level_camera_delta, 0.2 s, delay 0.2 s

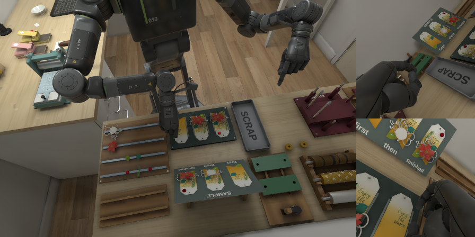R -75 700 359, 1 100 5, 3 5 -100, 14, tips 17 26 106, 17 66 108, 6 44 74, -10 40 66, -21 39 60. L 357 584 515, -9 96 -26, 29 28 91, 0, tips 33 -78 94, 29 -110 122, 6 -40 64, -10 -38 59, -22 -38 55. Base. Camera 747, -8 86 50, 100 9 0

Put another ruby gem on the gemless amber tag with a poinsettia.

R419500434496495500497t501502500i500498500m499500500r500500499l500499500 L500501500500500500500t500500500i500500500m500500500r500500500l500500500 B500500500
